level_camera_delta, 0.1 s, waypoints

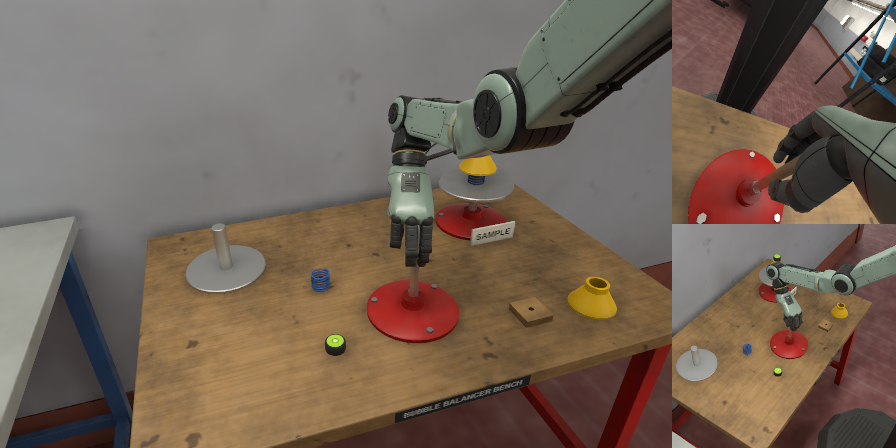R 135 521 770, -1 100 0, -12 0 -99, 23, tips 19 35 149, 31 77 150, 8 77 150, -13 49 80. Base. Camera 669, -2 51 86, 100 4 0

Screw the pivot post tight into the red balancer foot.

R500499501500500499499t500500500i500501500m499500500r500500499 B500500500
